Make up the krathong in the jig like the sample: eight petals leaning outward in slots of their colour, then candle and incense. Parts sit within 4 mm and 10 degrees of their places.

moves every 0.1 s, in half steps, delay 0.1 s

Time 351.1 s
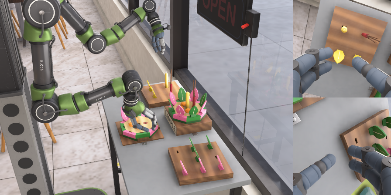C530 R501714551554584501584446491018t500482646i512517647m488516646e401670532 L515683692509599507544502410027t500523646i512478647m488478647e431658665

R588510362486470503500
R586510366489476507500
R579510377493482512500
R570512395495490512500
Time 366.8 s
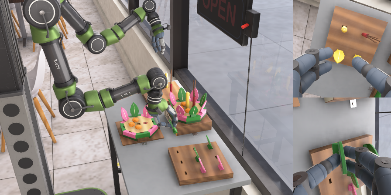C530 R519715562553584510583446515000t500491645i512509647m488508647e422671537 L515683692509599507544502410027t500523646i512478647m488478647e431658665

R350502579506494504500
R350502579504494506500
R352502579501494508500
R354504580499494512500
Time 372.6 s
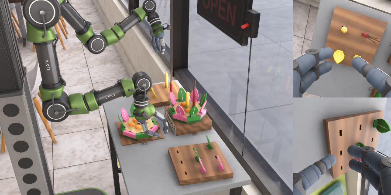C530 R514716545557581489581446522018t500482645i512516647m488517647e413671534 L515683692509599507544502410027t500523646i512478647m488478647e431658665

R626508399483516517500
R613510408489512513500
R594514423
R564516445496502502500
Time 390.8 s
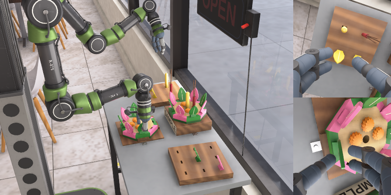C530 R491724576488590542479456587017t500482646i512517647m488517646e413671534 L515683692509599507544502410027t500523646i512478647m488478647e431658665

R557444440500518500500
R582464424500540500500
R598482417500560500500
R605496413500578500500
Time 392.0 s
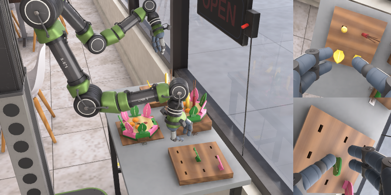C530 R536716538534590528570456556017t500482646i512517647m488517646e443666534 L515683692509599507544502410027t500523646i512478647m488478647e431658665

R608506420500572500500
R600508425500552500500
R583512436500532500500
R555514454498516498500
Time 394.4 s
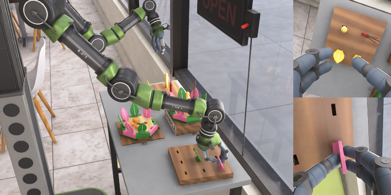C530 R567731518543590507589456515002t500490646i512509647m488509647e476647527 L515683691509599507544502410027t500523646i512478647m488478647e430658665

Rt500512495i500492497m500493497
Ri500492496m500492497
Ri500491496
hold
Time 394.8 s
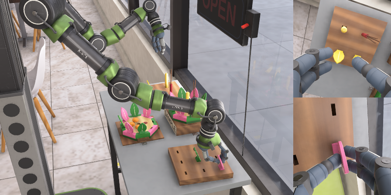C530 R568731518543590507589456515000t500492645i512509647m488510646e476647527 L515683691509599507544502410027t500523646i512478647m488478647e430658665

R496496502
R496486502
R496474502
R496450502
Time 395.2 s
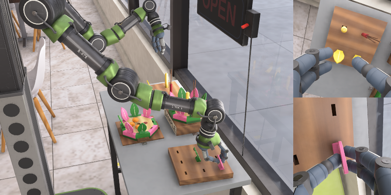C530 R567730519543590507589456515000t500492645i512509646m488510646e476647527 L515683691509599507544502410027t500523646i512478647m488478647e430658665

R494432504500498500500
R479426518500490500500
R459436539500480500500
R437454564500458500500
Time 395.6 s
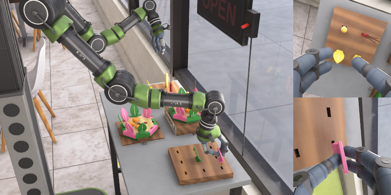C530 R566721520543590508588456516000t500492645i512509646m488510646e472651528 L515683691509599507544502410027t500523646i512478647m488478647e430658665

R424472579500436500500
R418488582500416500500
R422496581500406500500
R424500577500400500500
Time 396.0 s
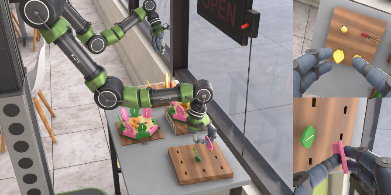C530 R555715532538590521579456544000t500492645i512509646m488510646e461659532 L515683691509599507544502410027t500523646i512478647m488478647e430658665

R428500575502398500500
R426502575502396500500
R428502575500396500500
R426500577500396500500
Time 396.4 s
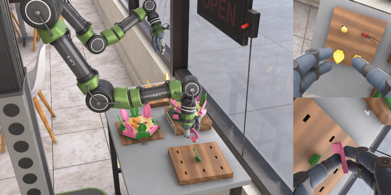C530 R542715546520590539540456580000t500492645i512509646m488510646e452663535 L515683691509599507544502410027t500523646i512478647m488478647e431658665

R428500577500398500500
R428500577500398500500
R428500577500398500500
R428500579500398500500
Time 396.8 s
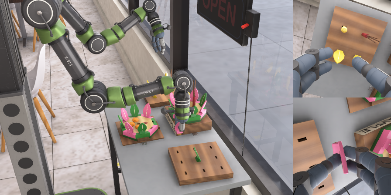C530 R531715557497590544494456590000t500492645i512509646m488510646e446666539 L515683692509599507544502410027t500523646i512478647m488478647e431658665

R426500581500400500500
R420504586500406500500
R413508592502416500500
R418516586502440500500
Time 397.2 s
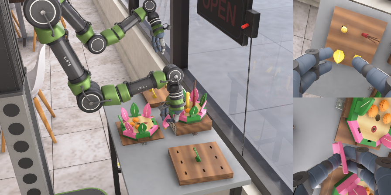C530 R517715573470590532439457567000t500492645i512509646m488510646e440667542 L515683692509599507544502410027t500523646i512478647m488478647e431658665

R430524573502462500500
R452530547
R474530524
R489520507
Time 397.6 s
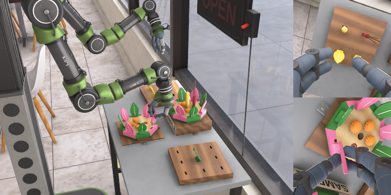C530 R505719586463590522423456546000t500492645i512509646m488510646e434668544 L515683692509599507544502410027t500523646i512478647m488478647e431658665

hold
R498502498
hold
hold
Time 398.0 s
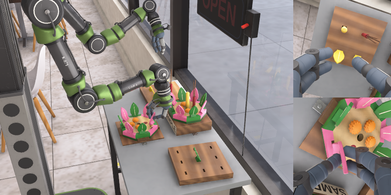C530 R504722587462590522423456546000t500492645i512509646m488510646e434669544 L515683692509599507544502410027t500523646i512478647m488478647e431658665

hold
hold
hold
R500500498
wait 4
R500502496500502502500
R502506494500504504500
R502510494
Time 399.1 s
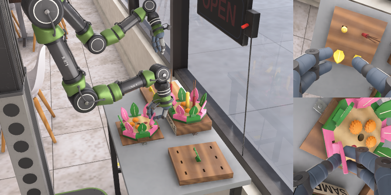C530 R504722587462590523423456547000t500492645i512509646m488510646e434669544 L515683692509599507544502410027t500523646i512478647m488478647e431658665

R500512496
R498514498
R498514500
R498514500t500509496m500491496
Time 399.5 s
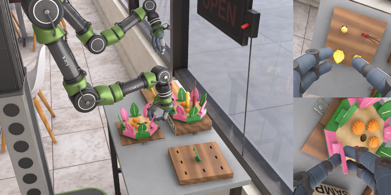C530 R504725587461589523425455548000t500492645i512509646m488510646e435668544 L515683692509599507544502410027t500523646i512478647m488478647e431658665

R498512500
R498512498
R498512498
R498512498
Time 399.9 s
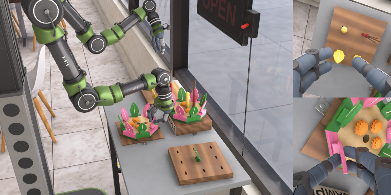C530 R504727587461589523425455548000t500492645i512509646m488509646e435668544 L515683692509599507544502410027t500523646i512478647m488478647e431658665

R498508498
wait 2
Rm500492497
Rt500504498i500496498m500496498
Rt500499500i500501500m500501500
Rt500498500i500502500m500502500
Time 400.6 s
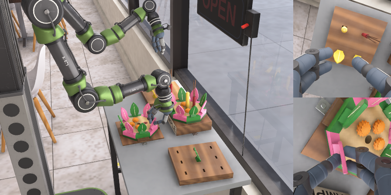C530 R504728587461589523425455548001t500491645i512509646m488510646e435668544 L515683692509599507544502410027t500523646i512478647m488478647e431658665

Rt500497500i500503500m500503500
Rt500496500i500504500m500504500
Rt500492500i500506500m500506500
Rm500504500
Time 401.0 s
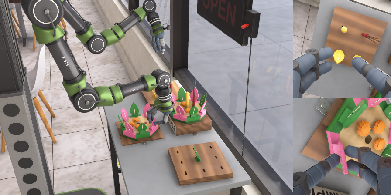C530 R504728587461589523425455548008t500488645i512513647m488513646e435668544 L515683692509599507544502410027t500523646i512478647m488478647e431658665

hold
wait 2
R500494498
R504484496
R511462493
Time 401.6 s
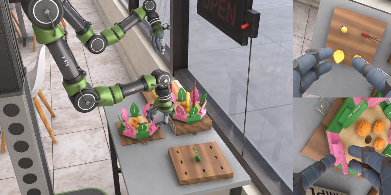C530 R504728587461589523425455548018t500482645i512517647m488516646e434668544 L515683692509599507544502410027t500523646i512478647m488478647e431658665

R517438487500502500500
R526418480504516498500
R532404470508536495500
R535410460513562489500
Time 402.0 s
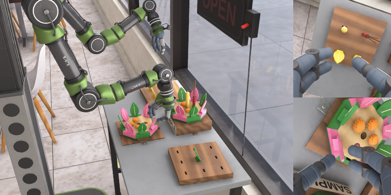C530 R506721586462589524425455548018t500482645i512517647m488516646e436668544 L515683692509599507544502410027t500523646i512478647m488478647e431658665

R538430453515582483500
R536458446516594479500
R534478446514598477500
R532492446510600475500
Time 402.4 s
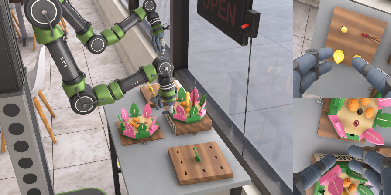C530 R513708580480589541444455570018t500482645i512517647m488516646e433669541 L515683692509599507544502410027t500523646i512478647m488478647e431658665

R532502446506600472500
R532508446502600472500
R532512448500600472500
R534514450496600472500
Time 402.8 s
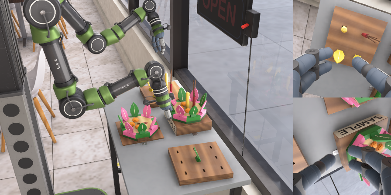C530 R521707569526586544491457590018t500482645i512517647m488516646e424671537 L515683692509599507544502410027t500523646i512478647m488478647e431658665

R534514452492602471500
R534514452488602473500
R536514452486602475500
R536516452482600477500
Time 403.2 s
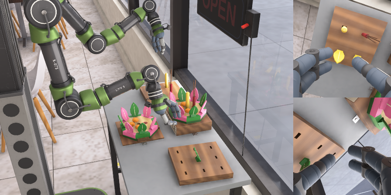C530 R528709560558580515537458583018t500482645i512517647m488516646e421671537 L515683692509599507544502410027t500523646i512478647m488478647e431658665

R537516455480600478500
R540520453479598480500
R544526447481594481500
R544538447481580487500
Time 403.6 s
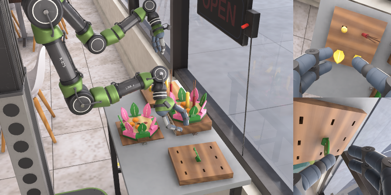C530 R534712551563571469573458554018t500482645i512517647m488516646e433669543 L515683692509599507544502410027t500523646i512478647m488478647e431658665

R540548449482564495500
R529548460488542501500
R514542475494522502500
R503528488
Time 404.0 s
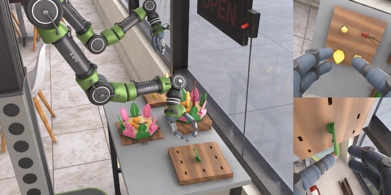C530 R541718543549563440587458527018t500482645i512517647m488516646e451662549 L515683692509599507544502410027t500523646i512478647m488478647e431658665

R498514494
hold
hold
hold
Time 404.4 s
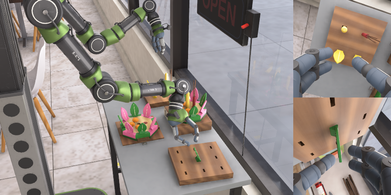C530 R542723541545562436588459523018t500482645i512517647m488516646e454661550 L515683692509599507544502410027t500523646i512478647m488478647e430658665

R500502498
R501506492
R503514484
R510526471
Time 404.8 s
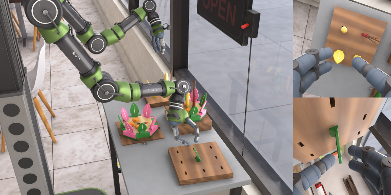C530 R542724541545562436588459523018t500482645i512517647m488516646e454661550 L515683692509599507544502410027t500523646i512478647m488478647e431658665

R517536461502498500500t500504500i500496500m500497500
R519536461t500505500i500495500m500496500
R514528471t500505500i500495500
R507516482t500505500i500495500m500496500
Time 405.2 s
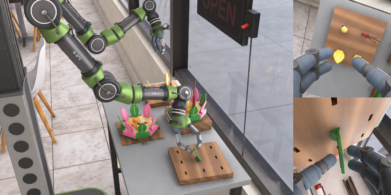C530 R544728536546563437588459523015t500483646i512516647m488515646e457660549 L515683692509599507544502410027t500523646i512478647m488478647e430658665

Rt500505500i500495500m500496500
Rt500505500i500495500m500496500
Rt500505500i500495500m500496500
Rt500500499i500499500m500496500
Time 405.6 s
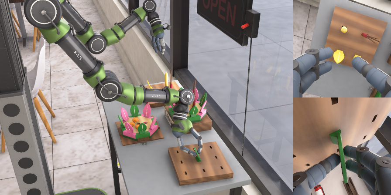C530 R546731533546563437588459523004t500490646i512510647m488511646e458659548 L515683692509599507544502410027t500523646i512478647m488478647e430658665

R498498500t500504498i500497498m500498499
Rt500508496i500494497m500495498
Rt500512495i500491496m500494497
Rm500493497
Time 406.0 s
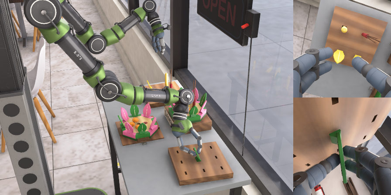C530 R546731533546563437588459523002t500490645i512508647m488509647e458659548 L515683692509599507544502410027t500523646i512478647m488478647e430658665

hold
R498492498 L500502500
R498482498 L502512500
R498462498 L510530503500502502500
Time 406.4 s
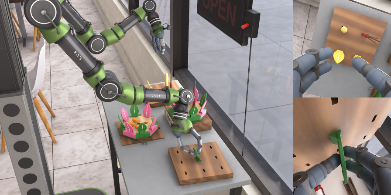C530 R546731533546563437588459523000t500491645i512508647m488509646e458659548 L515683692509599507544502410027t500523646i512478647m488478647e431658665

R498438500500498500500 L518552505500504504500
R496412506500488500500 L529576510499506508500
R489392513500472500500 L535598513497508514500
R476392526498450500500 L539604513497510514500
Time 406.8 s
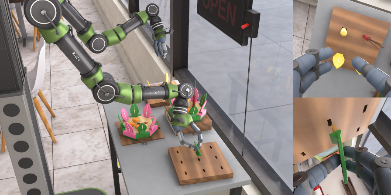C530 R546722533547563438588459525000t500491645i512508647m488509646e454661547 L518691693507600506543503410027t500523646i512478647m488478647e432656665

R465408542498430498500 L533598510499510512500
R456434553498414498500 L525576508499506508500
R452460559498404498500 L514554503
R449480560498398500500 L506530502
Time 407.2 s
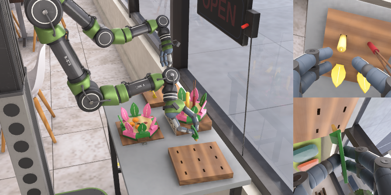C530 R543708539563563455577459549000t500491645i512508647m488509646e437668543 L524707695499600505538505408027t500523646i512478647m488478647e441650669

R451494563498396500500 L502514500
R453500563500396498500
R457504563500396498500
R457504563500396498500
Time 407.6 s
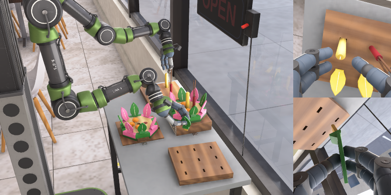C530 R535704552577563504529459586000t500491645i512508647m488509646e416671535 L525713695498600505537505407027t500523646i512478647m488478647e443648670

R459504563500396498500
R459504563500396498500 L498498498
R461504563500396498500m500492497
R463504563500394498500
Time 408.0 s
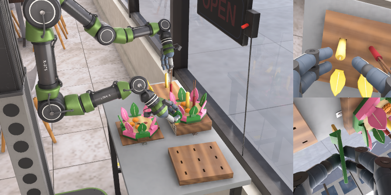C530 R528705565561563548474459587000t500491645i512508647m488509646e405671532 L525713695498600505537505407027t500523646i512478647m488478647e443648670

R465504566500394498500
R465504568500394498500
R465504570500394498500
R463504571500394500500
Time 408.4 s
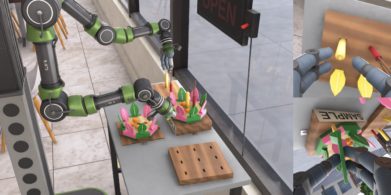C530 R521707577522563575428459556000t500491645i512508647m488509646e410671534 L525713695498600505537505407027t500523646i512478647m488478647e443648670

R460506575500396500500
R458514581500400500500
R454528585502408500500
R456546577502426500500
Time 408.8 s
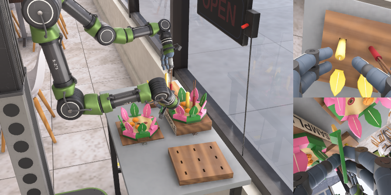C530 R514708590475563574409459505000t500491645i512508647m488509646e426670536 L525713695498600505537505407027t500523646i512478647m488478647e443648670

R463562562500450500500
R475564538500472500500
R487554519
R494536506500496498500
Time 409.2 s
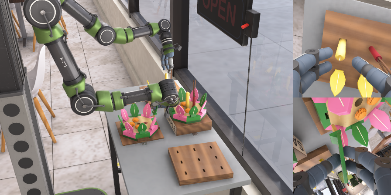C530 R508716601452563561413459474000t500491645i512508647m488509646e435669540 L525713695498600505537505407027t500523646i512478647m488478647e442648670

hold
hold
hold
hold
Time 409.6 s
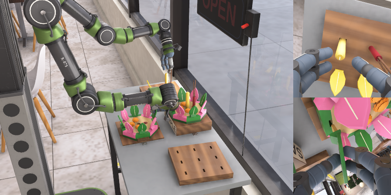C530 R507722602450563560413459471000t500491645i512508647m488509646e436668541 L525713695498600505537505407027t500523646i512478647m488478647e442648670

hold
R498502498
R498506500500502502500
R498510500500504504500t500509496m500491496
R498512500
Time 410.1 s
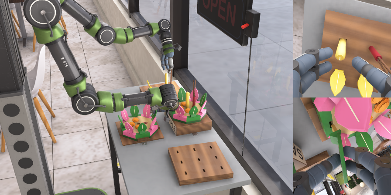C530 R506723602450563560414459472000t500491645i512508647m488509646e436668541 L525713695498600505537505407027t500523646i512478647m488478647e442648670

R498512500
R498512498
R498514498
R498514498
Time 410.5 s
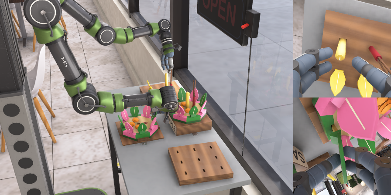C530 R506725603450562561414458473000t500491645i512508647m488509646e437668541 L525713695498600505537505407027t500523646i512478647m488478647e443648670

R498514498
R498512498
R498514500
R498510500
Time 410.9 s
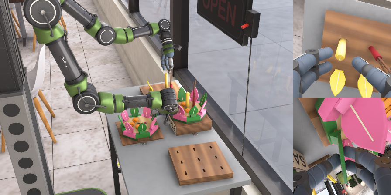C530 R506728602450562561414458473000t500491645i512508647m488509646e437668541 L525713695498600505537505407027t500523646i512478647m488478647e442648670

R498506500
R498502498
hold
hold
Rt500505498i500495498m500495498 L494506498
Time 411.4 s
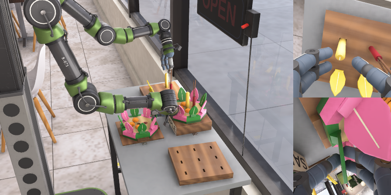C530 R507729603450562561414458473000t500491645i512508647m488509646e437668541 L525713695498600505537505407027t500523646i512478647m488478647e442648670

Rt500501500i500499500m500499500 L492518497500502500500
Rt500499500i500501500m500501500 L490536497
Rt500497500i500503500m500503500 L492546497t500495500i500505500m500505500
Rt500496500i500504500m500504500 L494546498t500494500i500506500m500506500
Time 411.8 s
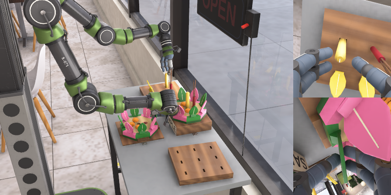C530 R506729602450562561414458473003t500490646i512510647m488510647e437668541 L524717695498600505537505407027t500523646i512478647m488478647e442649670

Rt500493500i500507500m500507500 L496536500
Rm500505500 L498520500t500494500i500506500m500506500
Lt500494500i500506500m500506500
Rt500498500 L498500498t500494500i500506500m500506500
